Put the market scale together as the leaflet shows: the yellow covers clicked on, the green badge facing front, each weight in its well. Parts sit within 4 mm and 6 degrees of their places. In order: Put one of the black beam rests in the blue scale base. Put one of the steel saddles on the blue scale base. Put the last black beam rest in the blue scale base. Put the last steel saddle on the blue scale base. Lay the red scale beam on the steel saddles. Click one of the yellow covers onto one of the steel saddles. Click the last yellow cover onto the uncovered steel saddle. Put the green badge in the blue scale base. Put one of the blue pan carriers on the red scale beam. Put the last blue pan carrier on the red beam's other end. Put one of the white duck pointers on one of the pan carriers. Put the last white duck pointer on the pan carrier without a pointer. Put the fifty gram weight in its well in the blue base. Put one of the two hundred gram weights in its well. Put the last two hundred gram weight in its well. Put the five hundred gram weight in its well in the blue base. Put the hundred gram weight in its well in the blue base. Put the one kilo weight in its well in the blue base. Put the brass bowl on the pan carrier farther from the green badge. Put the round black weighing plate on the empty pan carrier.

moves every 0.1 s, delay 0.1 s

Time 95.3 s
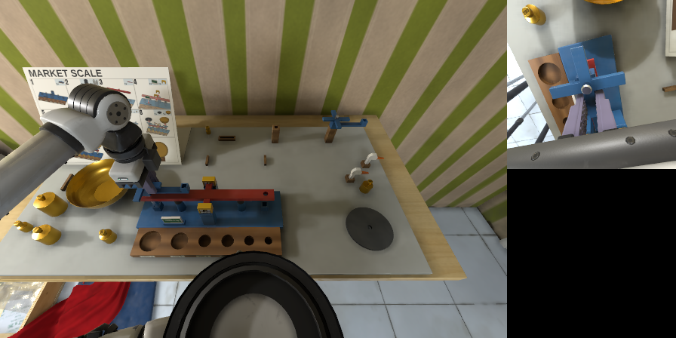C552 R440613324500600500500500600014e412560238 E500552

hold
hold
R500501500500500499512
hold
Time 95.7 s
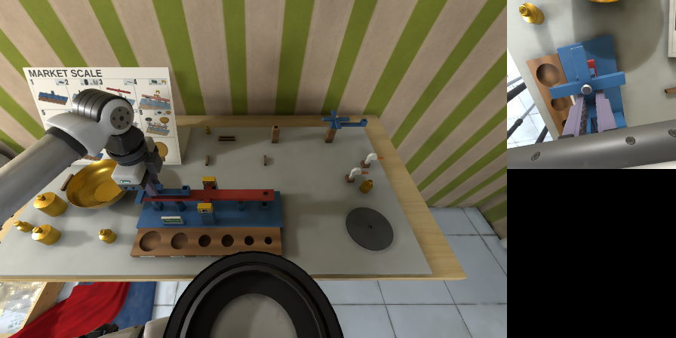C552 R439614324500600500500500600014e412560238 E500552

hold
hold
hold
hold
R500489500
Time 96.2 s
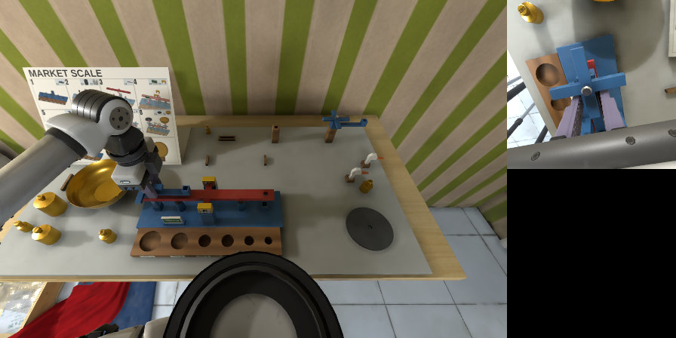C552 R439614324501600500500500600026e412561238 E500552

R501479500
R504475502
R510478505500500500506
R525485514
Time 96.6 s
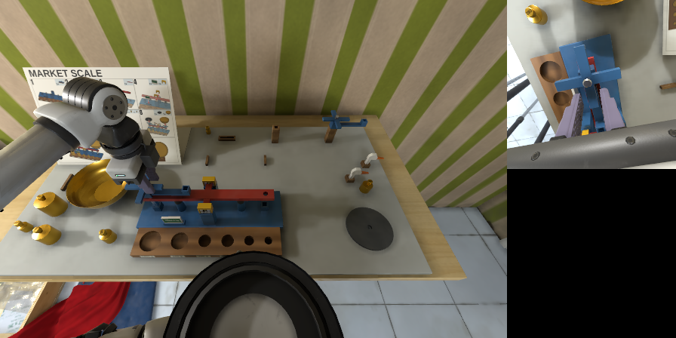C552 R441606325500600500499500600026e413556239 E500552

R540492521
R552498528
R558501531
R561502533e509490563
